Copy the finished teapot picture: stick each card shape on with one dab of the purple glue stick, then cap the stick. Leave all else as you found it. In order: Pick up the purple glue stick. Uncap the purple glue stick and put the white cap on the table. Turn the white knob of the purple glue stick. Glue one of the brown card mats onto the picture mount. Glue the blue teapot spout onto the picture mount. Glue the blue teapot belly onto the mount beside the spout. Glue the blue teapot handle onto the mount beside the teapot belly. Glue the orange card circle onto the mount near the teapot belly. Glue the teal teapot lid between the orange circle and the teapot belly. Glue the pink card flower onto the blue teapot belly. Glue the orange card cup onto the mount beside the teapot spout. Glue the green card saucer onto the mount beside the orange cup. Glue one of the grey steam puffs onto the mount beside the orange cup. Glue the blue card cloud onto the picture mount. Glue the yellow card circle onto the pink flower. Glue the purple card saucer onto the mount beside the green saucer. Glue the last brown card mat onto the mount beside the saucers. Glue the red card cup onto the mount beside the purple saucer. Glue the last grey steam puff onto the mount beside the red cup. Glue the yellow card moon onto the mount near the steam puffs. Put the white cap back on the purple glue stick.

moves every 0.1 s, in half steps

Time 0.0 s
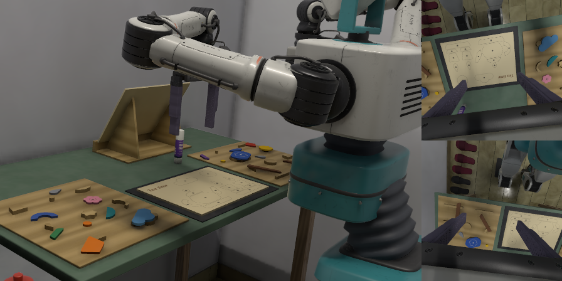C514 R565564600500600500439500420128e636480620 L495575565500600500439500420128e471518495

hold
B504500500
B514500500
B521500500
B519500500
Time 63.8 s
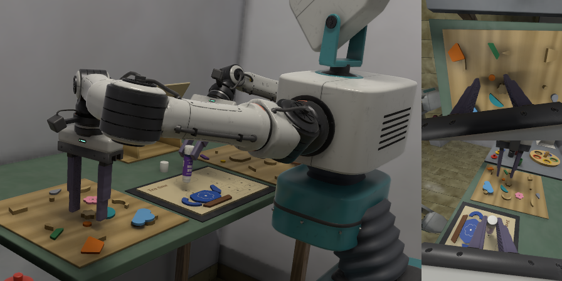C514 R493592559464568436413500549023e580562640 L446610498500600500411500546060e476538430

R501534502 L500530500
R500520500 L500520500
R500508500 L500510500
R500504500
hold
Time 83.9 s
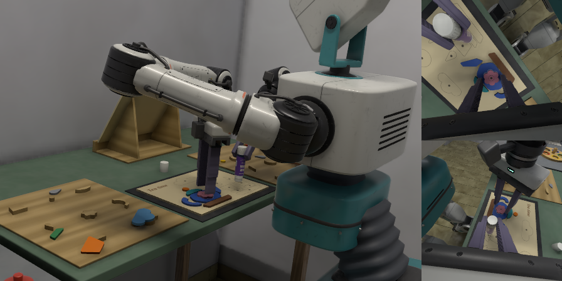C514 R526590569464569437413500549023e615560647 L505607551500600500540500408045e464531490

L460456436507474502500
L445472412508466499500
L437492397508462499500e509518342
L435500392508462499500e527530335
L434502394510462498500e549544336
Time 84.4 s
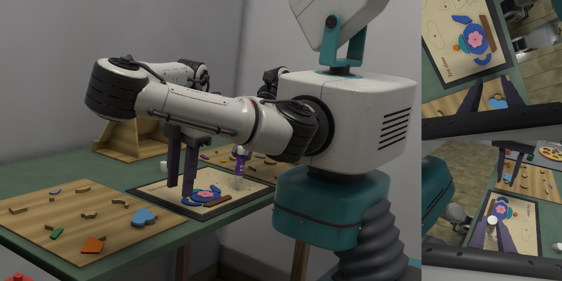C514 R526590569464569437413500549023e615560647 L489602525499599510568508427045e466534451

L431504393509462497500e569554345
L430502394508462497500
L431502393508462497500
L435502390507460495500
L435504390509460495500
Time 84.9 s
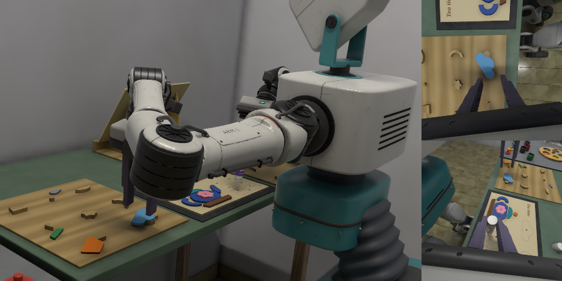C514 R526590569464569437413500549023e615560647 L470603495498598519590510458045e490550414

L433504392509462495500e593548441
L435510396509464495500e574540465
L438518405507468495500e561528474
L456524431505476496500e539516486
L476526462501484497500e523512492
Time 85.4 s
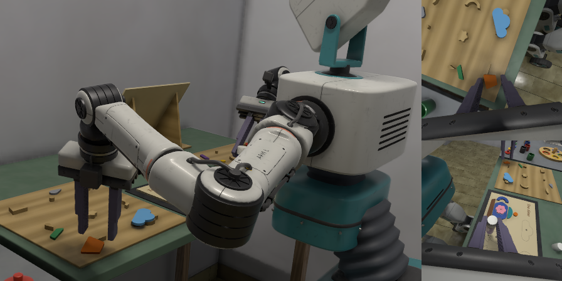C514 R526590569464569437413500549023e614560647 L456607472497596527599507486045e509560403

L488516485500492500500e509502497
Le502498499
hold
hold
R500518500 L498504501497500499500
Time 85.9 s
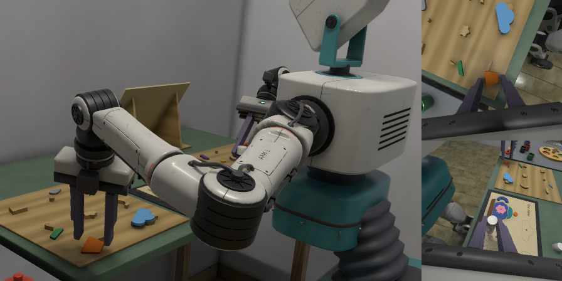C514 R526591569464569437413499549023e614560647 L455608471496596526599507489045e511560402

R502536499 L499508503
R500532500 L499510503
R500520500 L501508502
R500510500500500500500 L501508502
R501502502 L499508503
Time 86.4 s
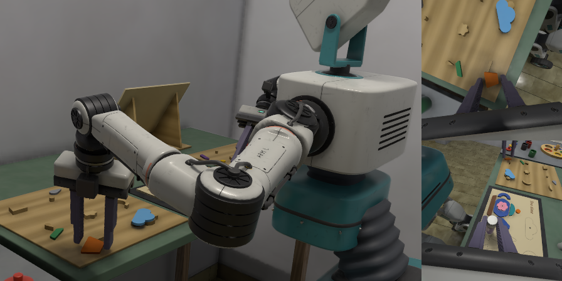C514 R526597568464568436413500549023e616563647 L455611471496597525599507489045e510559403

R501492502 L498508501
R497482503 L500506500
R478478514 L501506502
R463484526e475492503 L499506503
R471504521 L499504503
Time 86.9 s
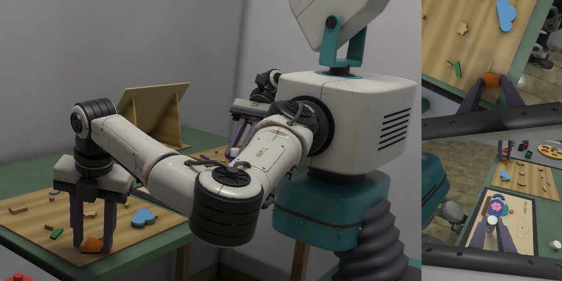C514 R521593572464568436413500549023e612561647 L454613472497597525599507488045e510559403

R490520508 L501504502
R500522500
R502514499 L500502500
hold
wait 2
L500500500500500500483
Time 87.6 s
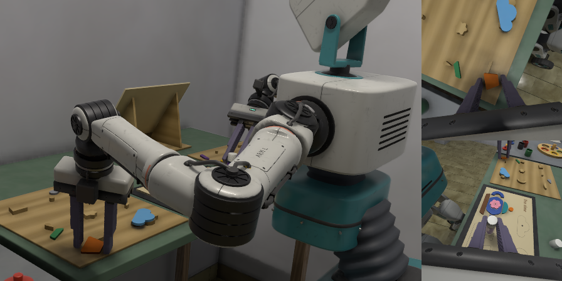C514 R521597573464568436413500549023e612563647 L454613472496597525599507488045e510559403

hold
hold
hold
hold
hold
R500496500 L500492500500500500494
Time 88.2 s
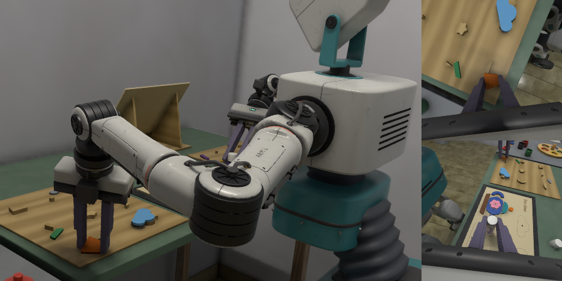C514 R521597573464568436413500549023e612563647 L455613472496597525599507488033e510559403

R500484500 L500480500
R510468516 L510464516498504501500
R530458540 L526448544496508501500
R548464563 L545452571494510502500
R560484578 L561476591492514501500
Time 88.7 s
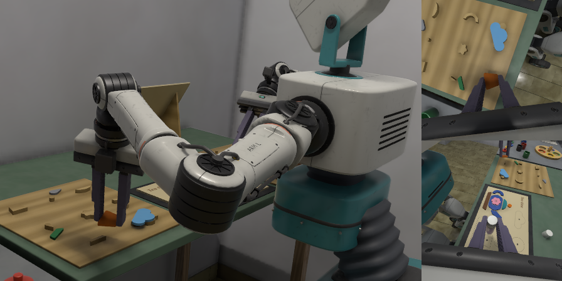C514 R529588583464568437413499549023e621559647 L462602483496597522598508482033e504556405

R553498570 L567496601492516501500
R537502548 L569500607494516500500
R520502527 L565502608494514500500
L559502610494514500500e401444602
R501500502 L564502611496516499500e411436617
